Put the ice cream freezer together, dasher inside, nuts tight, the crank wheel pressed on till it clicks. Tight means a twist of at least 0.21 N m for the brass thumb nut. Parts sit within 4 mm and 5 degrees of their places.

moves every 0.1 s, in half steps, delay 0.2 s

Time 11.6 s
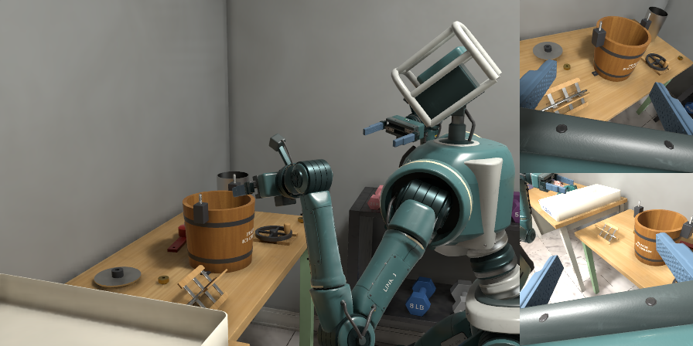C513 R585568643417517448445485582110e638633675 L498579541455534583588502547110e538632477

hold
R500496500 L500496500
R500484500e500484500 L500484500e500484500
R500468500e499468498 L500468500e501468502
R500454500e500456500 L500454500e500454500
R500446500e502446508 L500446500e494446496
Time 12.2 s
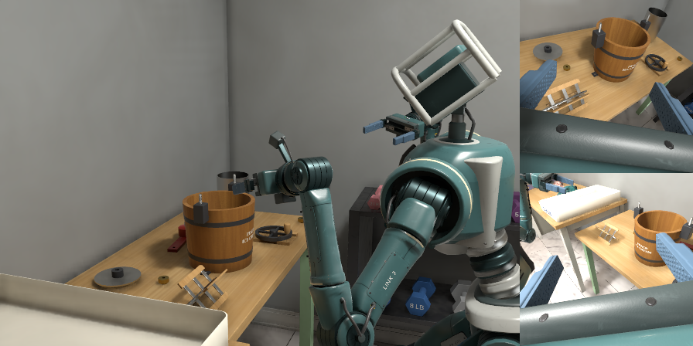C513 R585565643417517448445485582110e638629676 L498576541455534583588501547110e537628477

R500448500e502446508 L500448500e494448496
R500456500e501454502 L500454500e499454498
R500458500e500458500 L500458500e500458500
R500458500e499460498 L500460500e501460502
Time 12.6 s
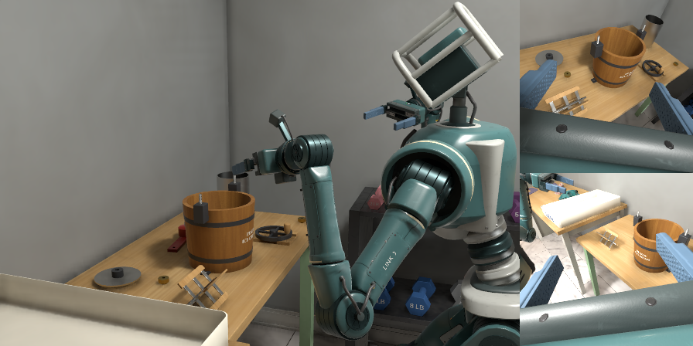C513 R585555643417517448445485582110e638621677 L498566541455534583588502547110e537620476

R500456500e500458500 L500458500e500458500
R500458500e499458498 L500458500e500458500
R500460500e499460498 L500458500e503460501
R500468500e499470489 L500468500e509468505
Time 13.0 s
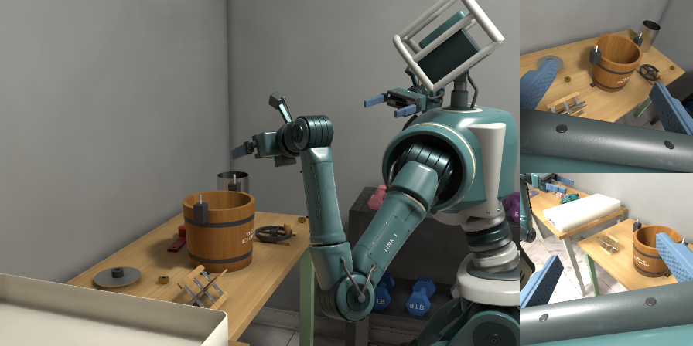C513 R585546643417517448445485582110e638612677 L498557541455534583588502547110e537611476

R500482500e498484487 L500482500e509482505
hold
hold
hold
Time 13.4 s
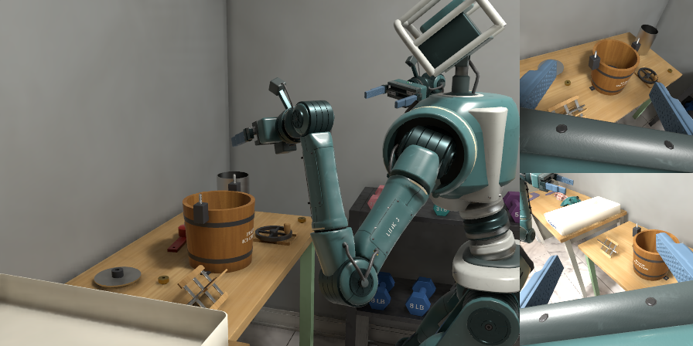C513 R585541643417517448445485582110e638605675 L498552541455534583588502547110e538604477

hold
hold
B503499501
B512497504
B525493508
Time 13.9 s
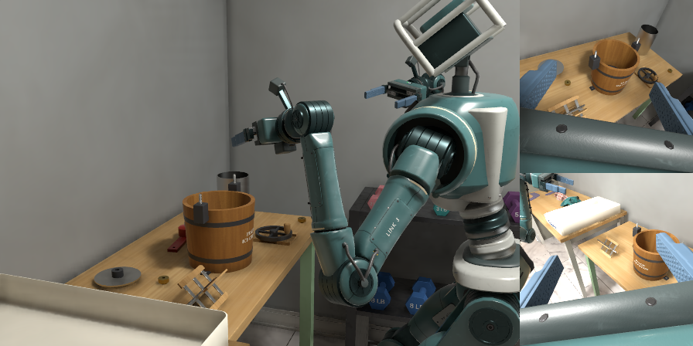C513 R585541643417517448445485582110e638605675 L498552541455534583588501547110e538604477

B537490512
B547487515
B555485518
B561483520
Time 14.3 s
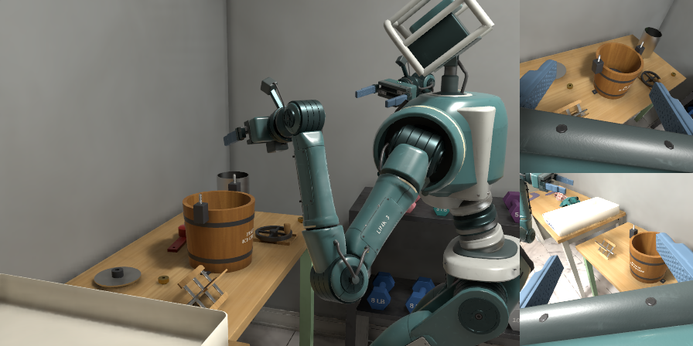C513 R577541648418517446444485581110e629605682 L492552545453533582587502549110e533604482

B564482521
B564482521
B562484520
B557485519
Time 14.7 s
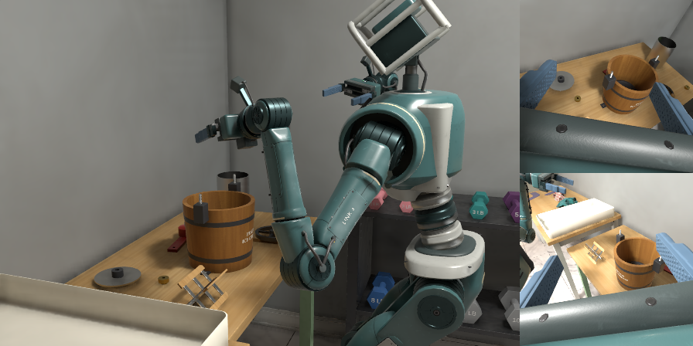C513 R550541665421517441438485577110e596605704 L472552557448534579584502555110e515604498

B550487517
B540489514
B529492509
B517495505
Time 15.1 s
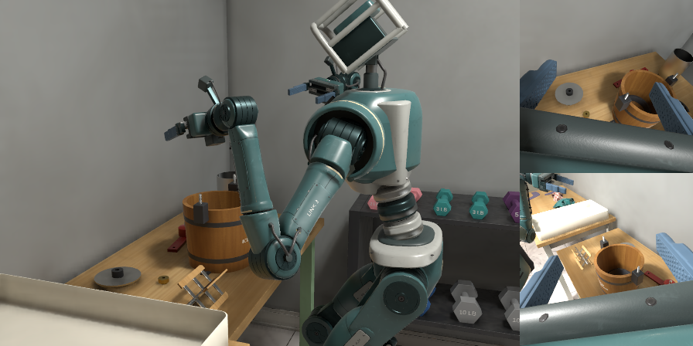C513 R529541677424517437435485574110e577605716 L456552565444534576581501559110e505604506

hold
hold
hold
hold
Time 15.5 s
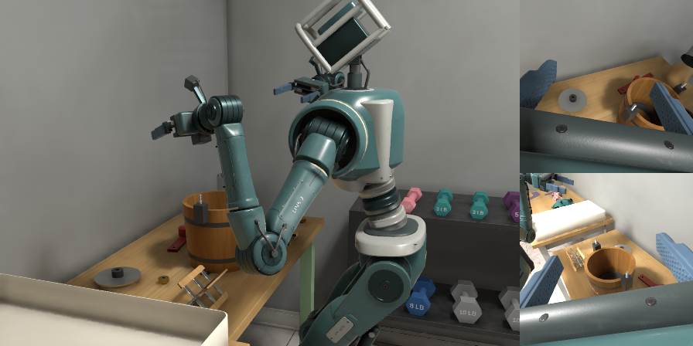C513 R520541681426517436433485573110e568605721 L449552568443534575580501560110e499604510

hold
hold
hold
R486514510502506493460 L499512496502494493460
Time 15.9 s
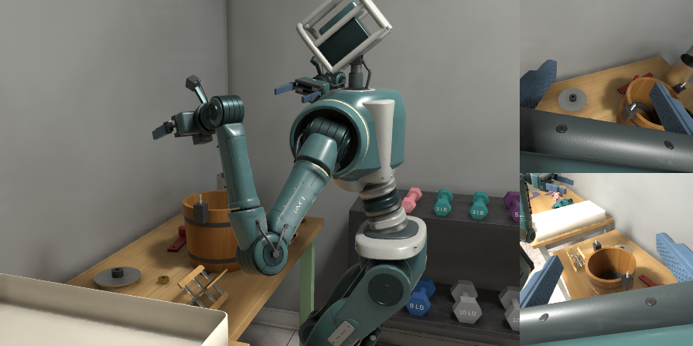C513 R521541681425517436433485573110e568605721 L450552567443534575580502560110e499604510

R471530523502512487460 L499524490502488485460
R458546533504518478460 L499536484503482476460
R450556542505520474460 L499542482504478472460
R447562545506522471460 L499548482505478469460
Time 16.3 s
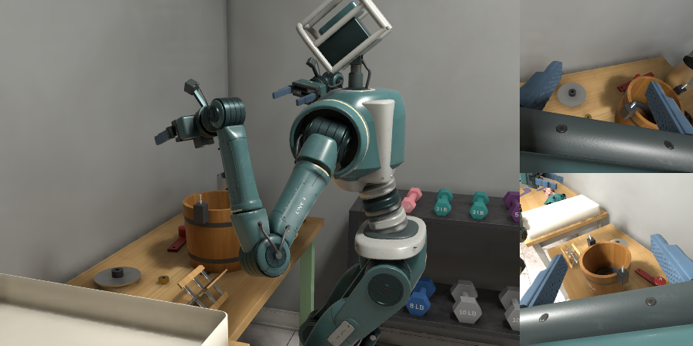C513 R517545684423523440437488576094e570606721 L450555566441537572576495564094e501605510

R447562545506524471460 L499548482505478469460
R449562545506524471460 L498546480503476470465
R451562544506524471468 L498546480503476470500
R451564544506524471500 L499546482503478470500e526504484
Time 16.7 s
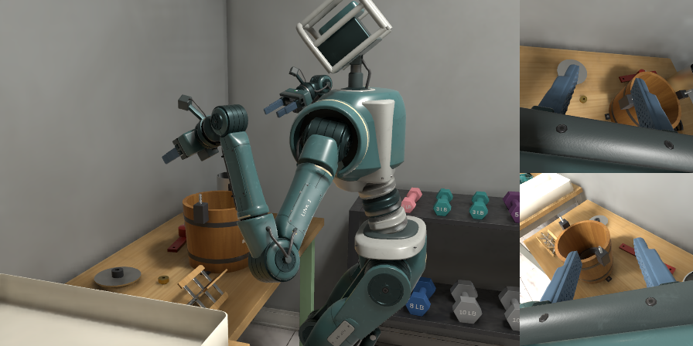C513 R505559694422544455449498586054e577604722 L450566562439549563559476577053e507608508

R451564544507524473500e506482513 L501548481505478469500e532494476
R452564543505524474500e500482515 L501546481503476470500e529494479
R452564543504524472500e495476518 L501546481503476470500e523498487
R454564543506524471500e489474520 L501548483503478470500e524494482
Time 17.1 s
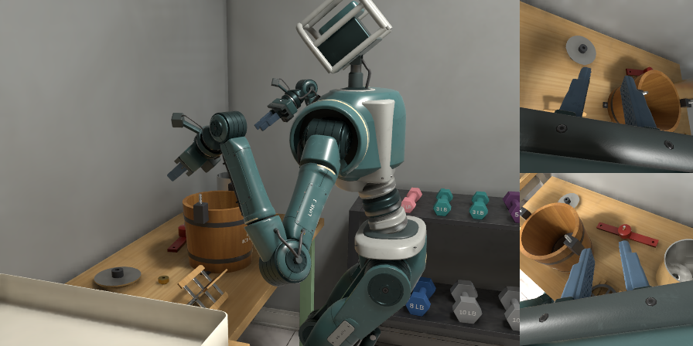C513 R496571702426559468463503593031e579601725 L450575558441559555542463583036e511607506

R454564543506524471500e480476518 L501548481505478469500e528486475
R456564542506524471500e473480514 L501546481506476471500e523488479
R458566542506524471500e467486508 L501546483506476471500e515494487
R460568541507524473500e461492503 L503546482503478470500e516488485
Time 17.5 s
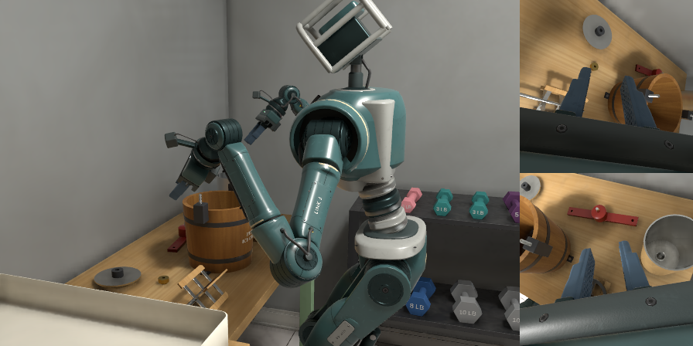C513 R487585710436575482479505598031e576596728 L450585554446569548518454587036e516606502

R461570539505524474500e458498498 L503546482503478470500e518480476
R467572535505524474500e457502494 L503546482505476469500e513484481
R471570529505522474500e457504490 L504546484506478471500e508494491
R482560522506518477500 L502536487503482476500e504498499
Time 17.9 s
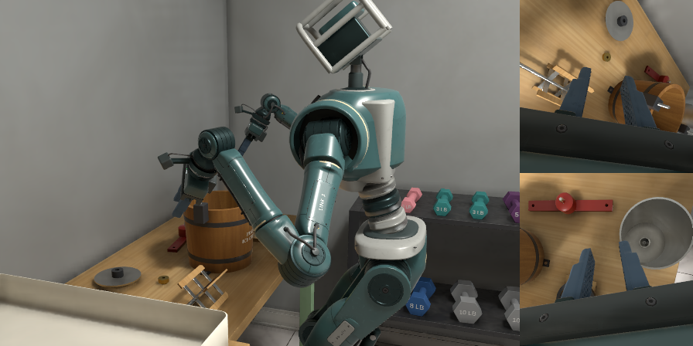C513 R478600719451587495497504600031e568594729 L451594550455579542493450586036e520603498

R489544514504514484500 L502526491501486483500
R497524505502508491500 L501514496502492491500
hold
R500500500
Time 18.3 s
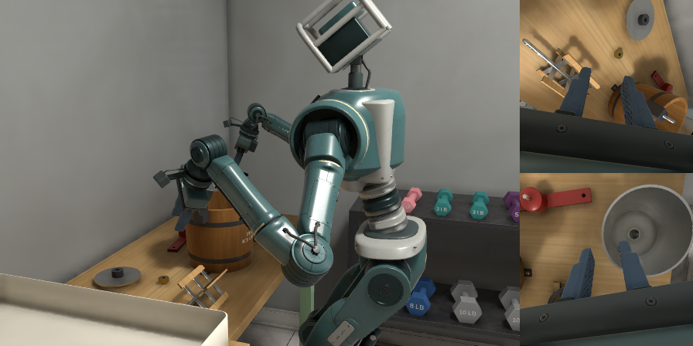C513 R475611722464593503510500600031e561595727 L451601548462584539474450583036e521603497

hold
R500504500
R498522494
R493542492
R486556494
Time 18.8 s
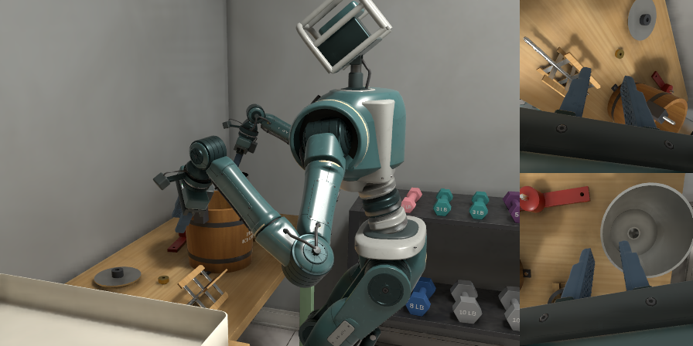C513 R475612722464593503510500600031e561595727 L451602548463584539474450583036e522603497

R481558499
R482548501
R486534502
R494518500
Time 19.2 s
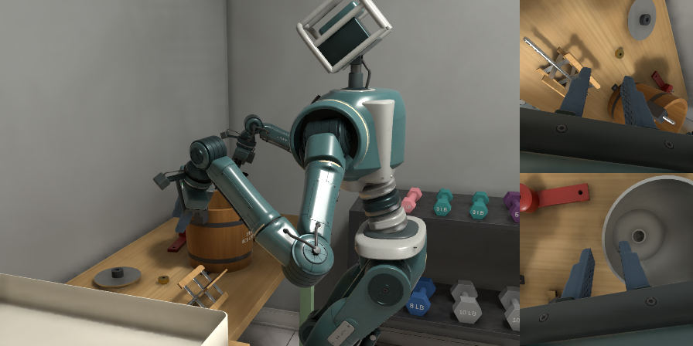C513 R473622721464593503510500600031e562599725 L451602548463584539474450583036e521603497

hold
hold
R500498500501500502470
hold
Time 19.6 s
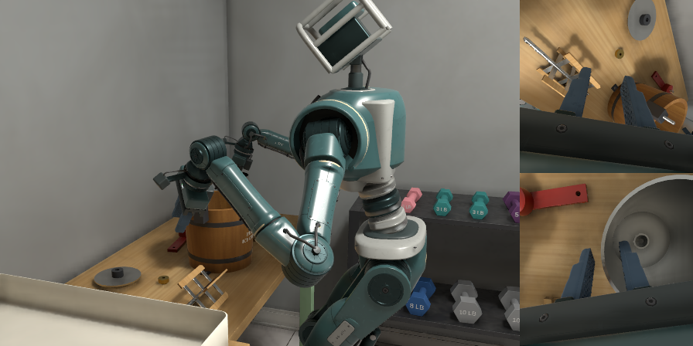C513 R471627721464593503509500600031e561600724 L451602548463584539474450583036e521603497

hold
hold
hold
hold
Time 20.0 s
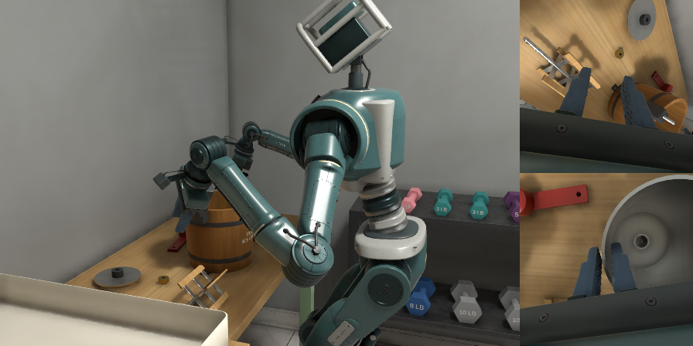C513 R471626721464593503509500600009e562600724 L451602548463584539474450583036e521603497

hold
R500500500
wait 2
R500474500 L501510496500494492500
R501446498 L503522491502488485500e505486488
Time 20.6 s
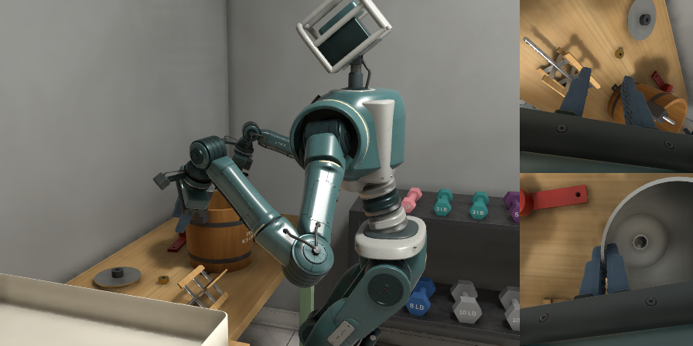C513 R471626721464593504509499600005e562600724 L451602548463584539474450583036e521603497

R500412492500496500500 L504534484504484478500e511478480
R501394483502492501500 L504542480505480474500e510482484
R500386471502490501500e465448521 L504544480505478469500
R501390462502490501500e469430530 L506546484505476469500
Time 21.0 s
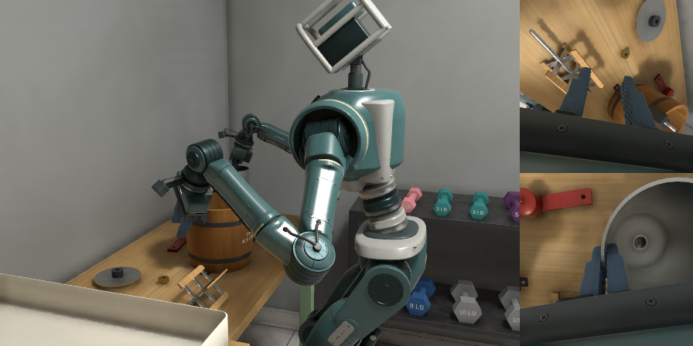C513 R471617721464593502509501600005e559597725 L452606546468587537464452580036e522600495

R502398451502490501500e472420531 L506544484505476469500
R503404441502492501500e470420524 L506544484504478472500e501488489
R502410430502492499500e465420517 L506544484504478472500e501474483
R502414424500492500500e463420509 L506546486503478470500e500480487
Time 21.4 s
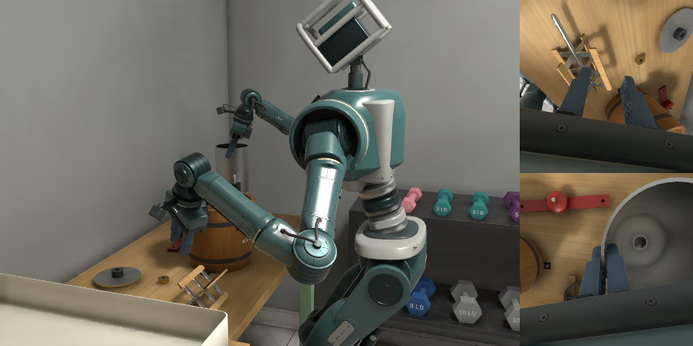C513 R471595713464593500502501600005e552584731 L453615543482591537441460570036e523600494

R500422416501490502500e461420503 L505546488505476469500e495492497
R501428412502490501500e459420496 L505544490506476471500e492502502
R502436408502490499500e457418490 L505544490504478472500e491504505
R502440401500492500500e456416484 L505544490504478472500
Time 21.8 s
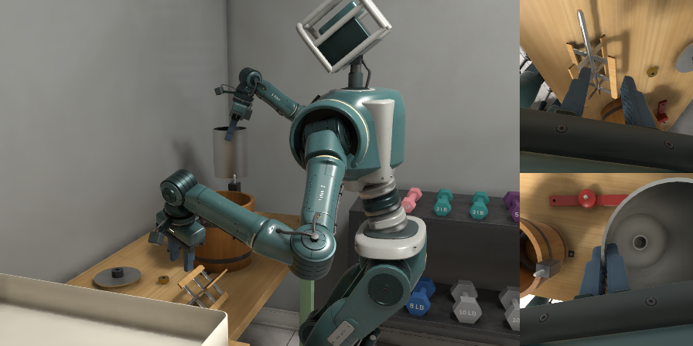C513 R471577698464593498496501600005e544568733 L454625540495593538423473558036e523596492

R501446399501492502500e460414477 L504544493506478471500
R501452398502490501500e460416470 L503542495506478471500
R500458394502490501500e449430457 L503536497503482476500
R499464392501492502500 L502524499501486483500
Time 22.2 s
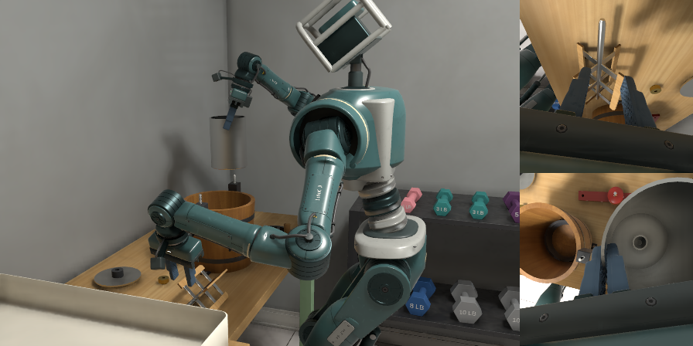C513 R471565678464593496490501600005e535551729 L455634538508591541411488543036e521597493

R502474389500492500500e443454442 L502514499
R502484389502492499500e451450440 L500504500501498498500
R500492389502492501500e451458435 L500500500
R500504389501490502500e450476429
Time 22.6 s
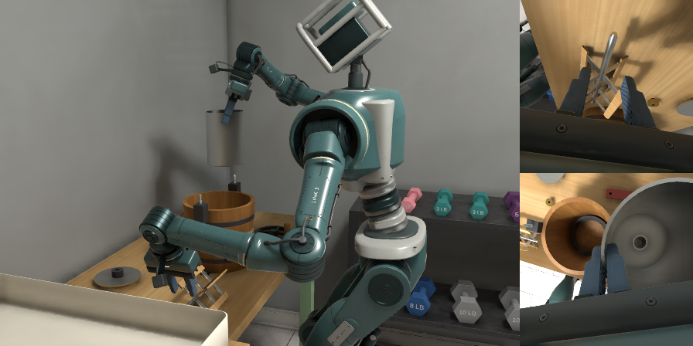C513 R471559655465593494484501599005e524539719 L456640538516588544406500534036e519599495

R501520393500490500500e452488431
R501538399502492499500e455502432
R500562416502492501500e461520445
R499580435502492501500e470532461
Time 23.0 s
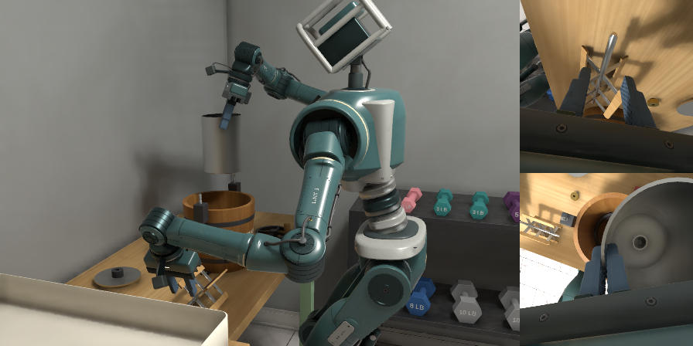C513 R472560632465593491478501597005e514533705 L456640538516588544406500534036e519599495

R501592462502494499500
R503594482502496499500
R501594496
R501590502
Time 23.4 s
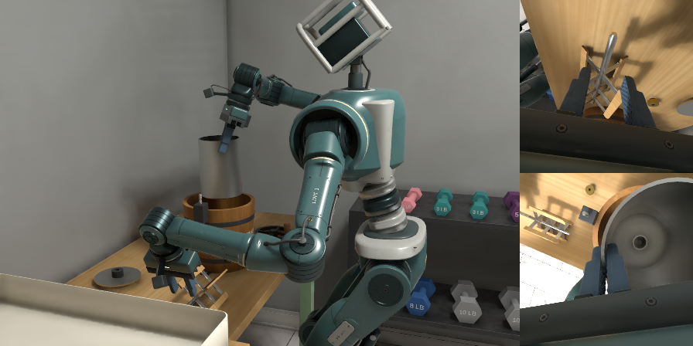C513 R472579617465593490472500596005e507542696 L456640538516588544406500534036e519599495

R501588504
R501586502
R501580502
R501566502
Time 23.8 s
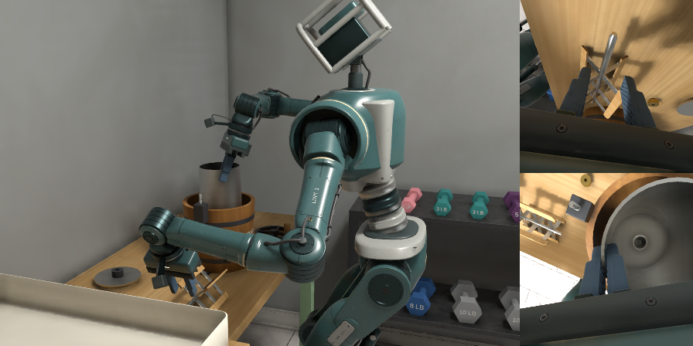C513 R472598617465593489471501596005e506552698 L456640538516588544406500534036e519599495

R502538501
hold
hold
hold
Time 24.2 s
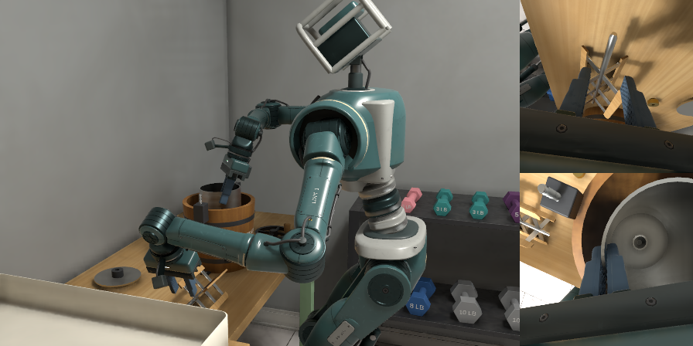C513 R472610617465593489471501596005e507557698 L456640538516588544406500534036e519599495

hold
hold
R493510506504500501500
R488524510505500503500
R490530509
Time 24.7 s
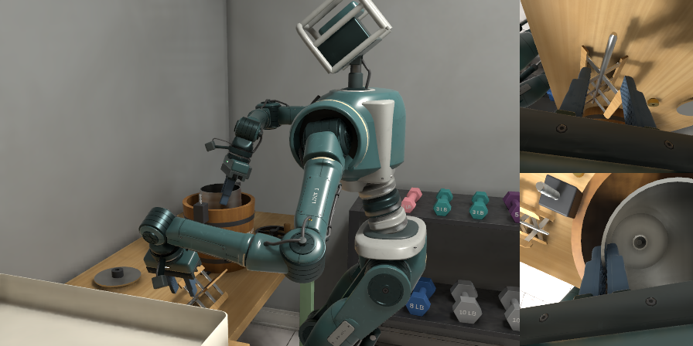C513 R472610617465593489471500596005e507557698 L456640538516588544406500534036e519599495

R497528503
R501526502
R502522499
R501518502
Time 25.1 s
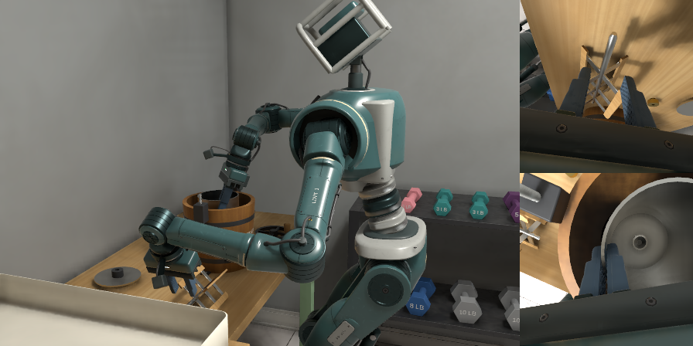C513 R470616618464593490471499596005e507560698 L456640538516588544406500534036e519599495

R500514500
R500508500
hold
hold
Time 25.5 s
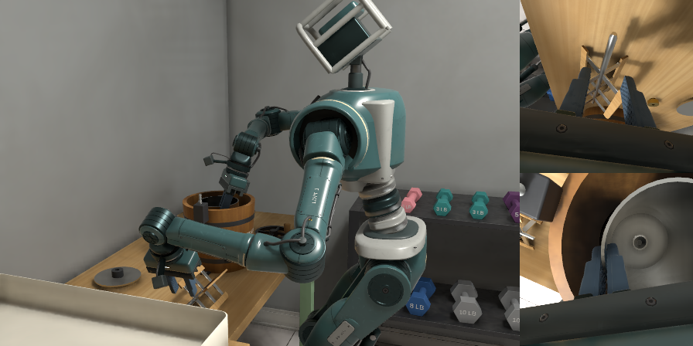C513 R470620618464593491471499596005e507563698 L456640538516588544406500534036e519599495

hold
R501502502500500500517 L500520500
L500540500
L500554500
L500552500
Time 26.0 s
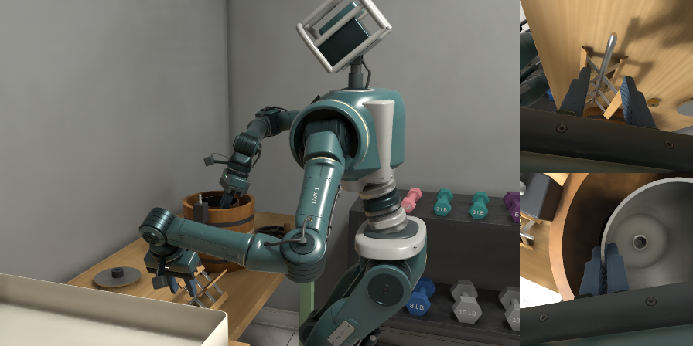C513 R470620618464593491471498596007e507563697 L456641538516588544406500534036e519599495

L500542500
L500528500
L500516500
L500506500
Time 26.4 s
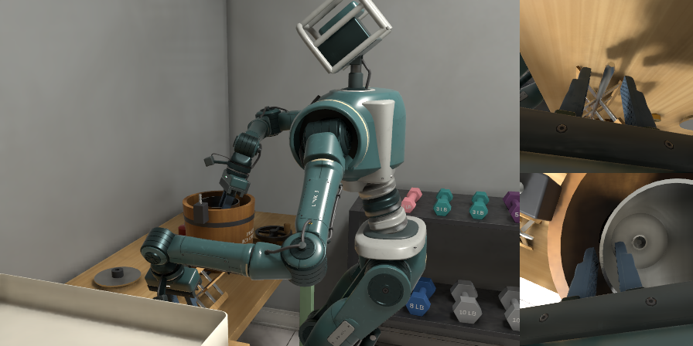C513 R470621619464593491471498596022e507563697 L456651538516588545406500534036e520602497

hold
L500498500500500500464
hold
hold
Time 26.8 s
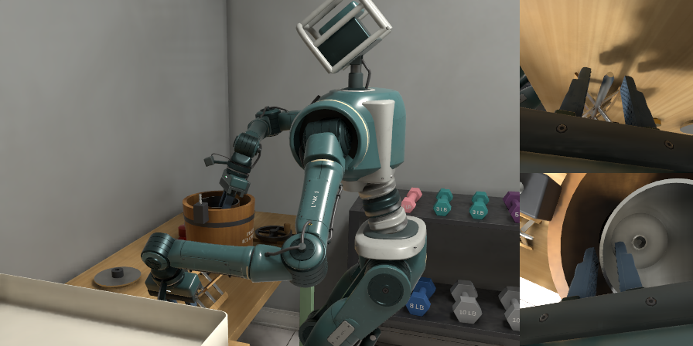C513 R470621619464593491471498596022e507563697 L456653538516588544406500534036e520602497

hold
hold
hold
hold
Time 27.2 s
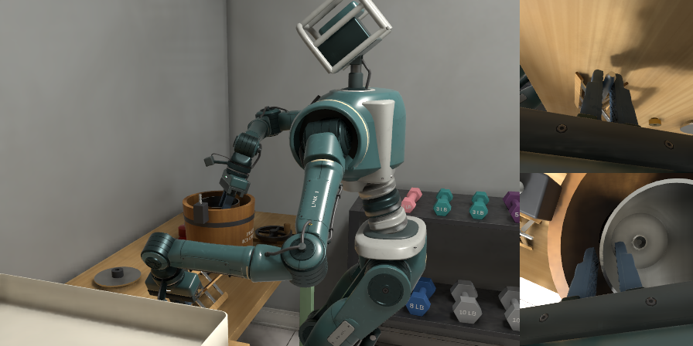C513 R470621619464593491471498596022e507563697 L456653538516588544406500534010e520602497

hold
Le496488493
Le491464476
Le485444465
Le481438464
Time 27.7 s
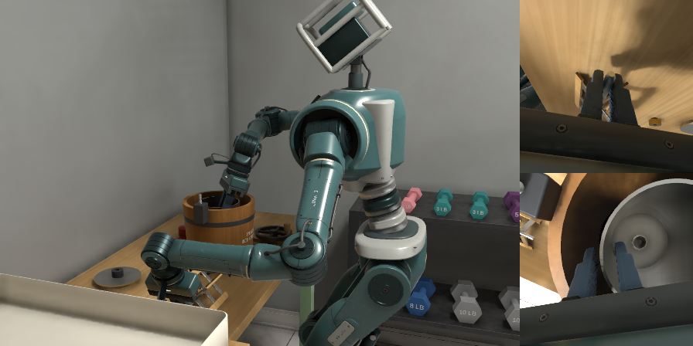C513 R470621619464593491471498596022e507563697 L456653538516588544406500534009e520602497

Le478434467
Le475434472
L502502499e473436479
Le473440485
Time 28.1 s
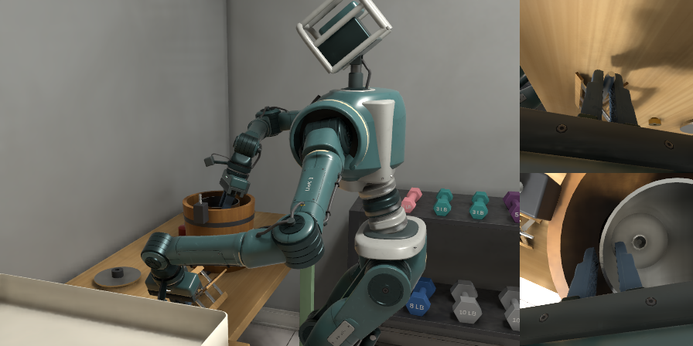C513 R470621619464593491471498596022e507563697 L456653538516588544406500534009e516589490

Le474444489
Le475450493
Le476458497
Le479466500
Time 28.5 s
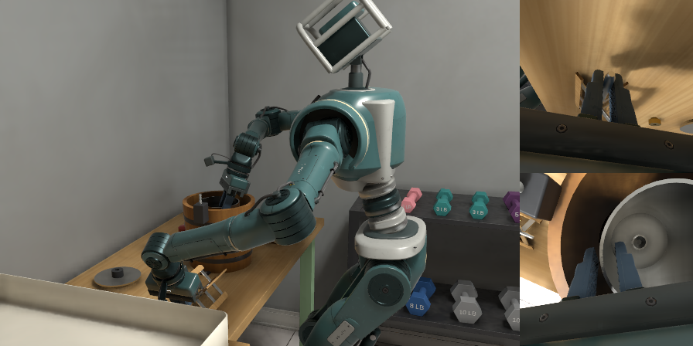C513 R470621619464593491471498596022e507563697 L456653538515588545406499534009e510574486

Le484472501
Le486480502
Le488482502
Le488482502
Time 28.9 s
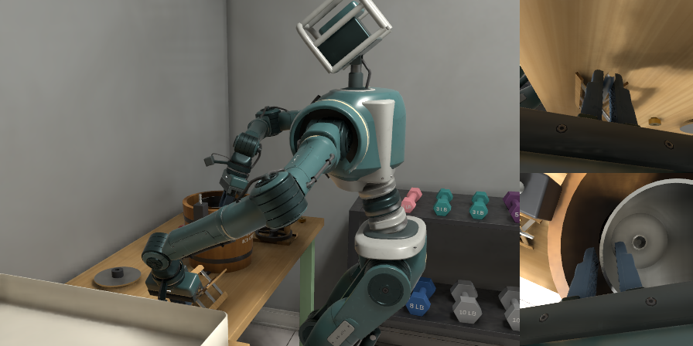C513 R470621619464593491471498596022e507563697 L456653538515588545406499534009e507568485

hold
Le492490502
L501502498499500498500
Le492490502
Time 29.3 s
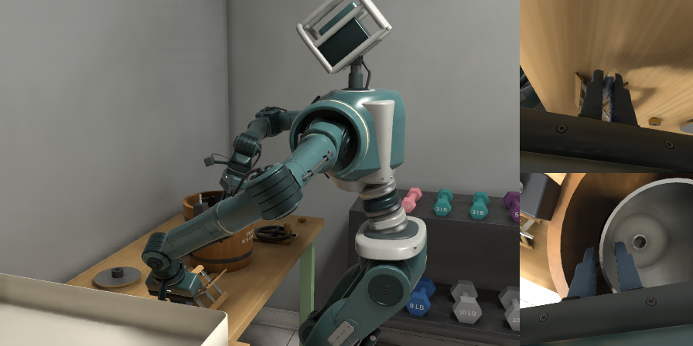C513 R470621619464593491471498596022e507563697 L456653538515588545406499534009e505565486

L502502499
Le490492503
hold
hold
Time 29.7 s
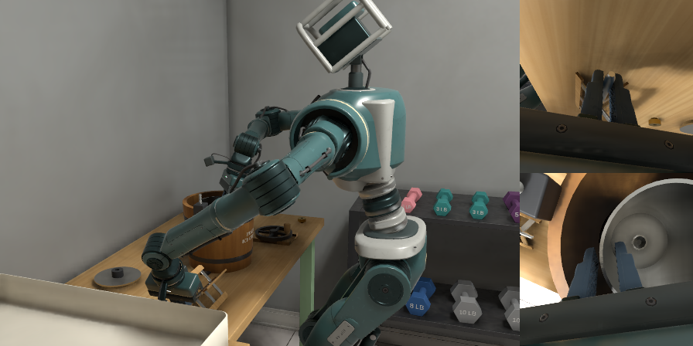C513 R470621619464593491471498596022e507563697 L456653537516588544406500534009e504563486

R509476502 L502476501498502501500
R518452505 L502448501497506505500
R525432515498506501500 L499418504494512514500
R527428527498512499500 L498404507492520521500
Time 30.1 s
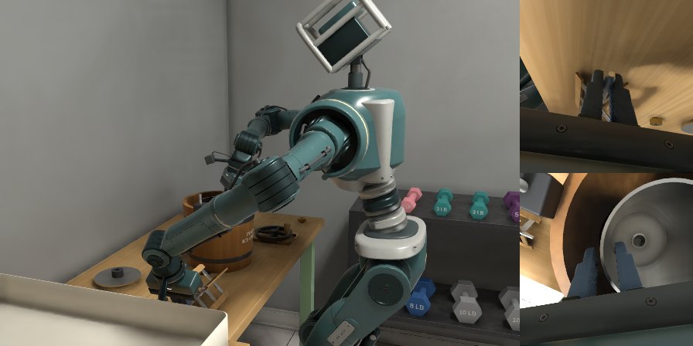C513 R471618619464593491471498596022e507562698 L456650537516589543406500535009e504561486

R526428551499520498500 L499398511488524524500
R526432574499524498500e534456557 L500398515488526524500e534472488
R526440588500528500500 L502400522488526524500e530488489
R526444594498528501500 L503400530489526526500e523494493
